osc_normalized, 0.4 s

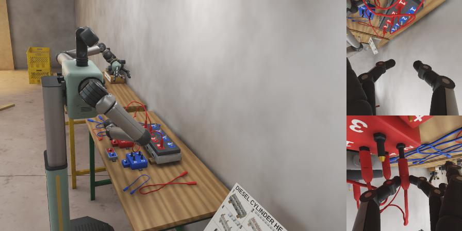R 333 213 119, 49 72 -49, -81 59 5, 10, tips 0 -14 143, 23 80 145, 0 14 146, -23 78 145. L 431 425 433, 42 -73 -54, 87 50 0, 34, tips 0 27 145, 23 -103 129, 0 -25 147, -23 -103 129. Base. Camera -190 -1624 1026, 42 82 -38, 90 -42 9

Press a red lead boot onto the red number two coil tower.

[-0.005, -0.003, -0.116, 0.000, 0.000, 0.000, 1.00, 0.000, 0.000, 0.006, 0.000, -0.007, 0.002, 0.000, -0.002, -0.006, 0.000, 0.000, 0.000, 0.000, 0.000, 0.000, 0.000, 0.000, 0.000, 0.46, 0.000, 0.000, 0.000, 0.000, 0.000, 0.000, 0.000, 0.000, 0.000, 0.000, 0.000, 0.000, 0.000, 0.000, 0.000]
